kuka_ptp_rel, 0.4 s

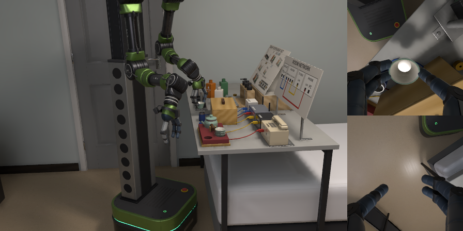R joints 26 -4 97 -37 -77 -111, 395 -448 111, 0 0 -100, 4 100 0, 59, tips 0 -39 145, 12 37 146, -12 37 147. L joints -36 -33 114 -40 -89 -70, 255 186 87, 8 -3 -100, 36 93 0, 45, tips 0 31 145, 12 -31 146, -12 -31 146. Torso joints 771. Base. Camera 1064 -1633 654, -46 83 -31, 88 47 -4

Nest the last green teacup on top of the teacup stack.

R: GRIP(59.2)
L: PTP_REL {A1 -4.58, A2 9.69, A3 2.51, A4 -0.59, A5 -7.16, A6 -10.77}
L: GRIP(30.3)
